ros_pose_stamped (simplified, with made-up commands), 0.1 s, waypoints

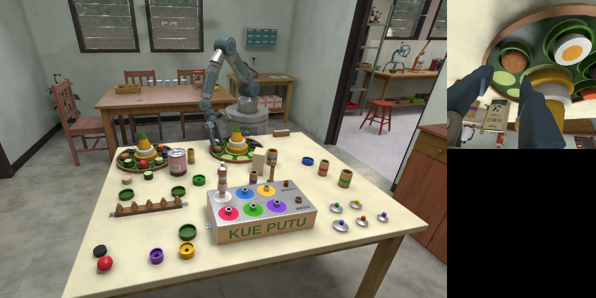R 456 -194 70, 27 41 -87, -76 65 7, 51. Base. Camera 1794 -158 694, -89 -1 -45, -2 100 1
pose: {position: {x: 0.4559, y: -0.1941, z: 0.0699}, orientation: {x: -0.396, y: 0.882, z: 0.138, w: 0.216}}
gripper: {position: 0.0512}
base: {forward: 0.0000, left: 0.0000, turn_left: 0.000}

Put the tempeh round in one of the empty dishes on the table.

pose: {position: {x: 0.4957, y: -0.1833, z: 0.1099}, orientation: {x: -0.430, y: 0.876, z: 0.115, w: 0.187}}
gripper: {position: 0.0612}
base: {forward: 0.0002, left: -0.0007, turn_left: 0.000}
